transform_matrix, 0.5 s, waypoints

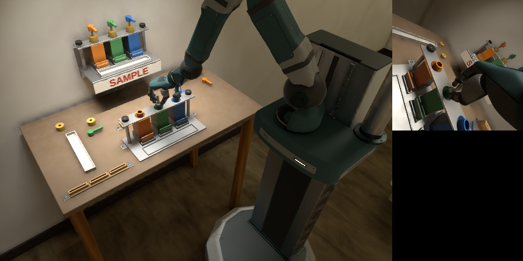R 263 -475 998, -3 -19 -98, 49 -86 15, 15, tips 15 32 124, 22 63 125, 4 63 125. Base. Camera 738 371 1720, -46 -58 -67, -79 61 2
matrix: 0.872 0.489 -0.030 0.263 0.475 -0.860 -0.186 -0.475 -0.117 0.148 -0.982 0.998; gripper: 0.015; thumb: 0.015 0.032 0.124; index: 0.022 0.063 0.125; middle: 0.004 0.063 0.125
base: 0.000 0.000 0.000

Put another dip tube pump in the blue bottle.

matrix: 0.926 0.375 -0.039 0.223 0.366 -0.919 -0.146 -0.533 -0.090 0.121 -0.988 1.041; gripper: 0.029; thumb: 0.015 0.024 0.125; index: 0.021 0.069 0.125; middle: 0.004 0.069 0.125
base: 0.000 0.000 -0.001
